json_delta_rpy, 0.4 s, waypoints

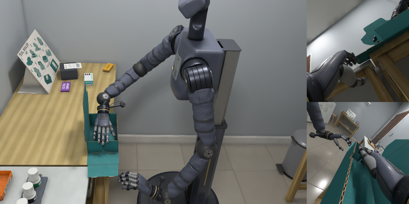R 453 58 816, 0 35 -94, -1 94 35, 31, tips 56 104 74, 25 146 94, 4 153 101, -15 147 95, -40 123 85. L 366 284 748, 96 -16 -24, -24 4 -97, 57, tips 15 -11 124, 21 -83 126, 4 -83 125, -13 -84 122, -28 -85 109. Base. Camera 396 1326 1880, -11 -83 -54, -99 9 7

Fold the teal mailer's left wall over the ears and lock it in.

{"right": {"position": {"x": 0.3, "y": -1.4, "z": -3.5}, "rotation": {"roll": -1.0, "pitch": 0.4, "yaw": -0.2}, "grip": 0.29, "thumb": {"thumb_x": 0.1, "thumb_y": -0.1, "thumb_z": 0.0}, "index": {"index_x": 3.5, "index_y": -3.5, "index_z": 3.5}, "ring": {"ring_x": -5.0, "ring_y": -5.6, "ring_z": 6.5}}, "left": {"position": {"x": 21.2, "y": -2.3, "z": 39.2}, "rotation": {"roll": 0.4, "pitch": 2.6, "yaw": 1.7}, "grip": 0.60, "thumb": {"thumb_x": -0.4, "thumb_y": 0.5, "thumb_z": -0.2}, "index": {"index_x": 0.0, "index_y": 0.4, "index_z": -0.1}, "middle": {"middle_x": 0.0, "middle_y": 0.5, "middle_z": 0.0}, "ring": {"ring_x": 0.0, "ring_y": 0.2, "ring_z": 0.0}, "little": {"little_x": 0.0, "little_y": -0.1, "little_z": 0.0}}}
